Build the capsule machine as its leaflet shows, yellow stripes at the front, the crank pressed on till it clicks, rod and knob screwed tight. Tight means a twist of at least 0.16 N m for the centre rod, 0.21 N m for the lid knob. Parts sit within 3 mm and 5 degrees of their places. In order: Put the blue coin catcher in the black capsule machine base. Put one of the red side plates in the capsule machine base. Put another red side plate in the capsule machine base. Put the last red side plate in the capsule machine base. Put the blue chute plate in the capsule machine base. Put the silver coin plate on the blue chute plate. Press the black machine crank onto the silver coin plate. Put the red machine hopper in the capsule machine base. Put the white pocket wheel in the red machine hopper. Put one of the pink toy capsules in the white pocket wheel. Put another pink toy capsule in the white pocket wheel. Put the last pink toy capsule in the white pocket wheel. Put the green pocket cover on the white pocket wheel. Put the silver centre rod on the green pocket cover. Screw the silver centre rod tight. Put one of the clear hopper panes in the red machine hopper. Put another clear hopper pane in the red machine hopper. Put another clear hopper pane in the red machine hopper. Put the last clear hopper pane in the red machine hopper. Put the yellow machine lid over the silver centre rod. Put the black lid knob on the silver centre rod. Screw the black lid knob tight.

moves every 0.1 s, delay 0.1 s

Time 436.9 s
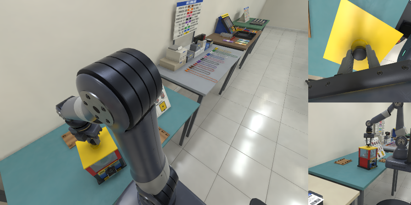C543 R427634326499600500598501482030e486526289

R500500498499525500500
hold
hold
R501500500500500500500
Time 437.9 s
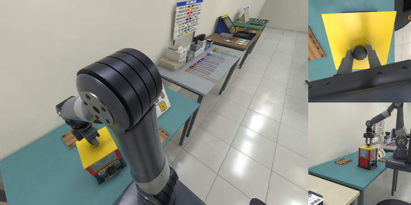C543 R427634326499600500577501437037e486526289

R501499500
hold
R501494500500501500500
R501485499
R501474499
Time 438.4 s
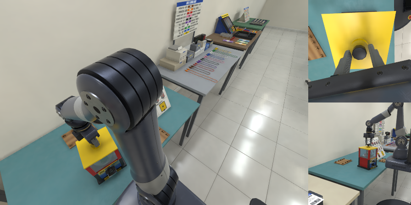C543 R427633326499600500577501436041e487526289

R502465499
R511464494
R524471485
R534477478
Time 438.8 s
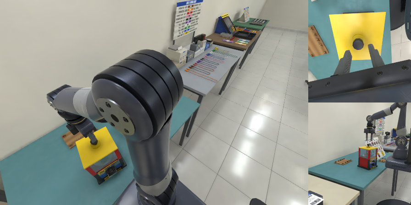C543 R428621325499600501577501436041e495525283

R537480476499501500539
R535483477
R532485479
R525488484
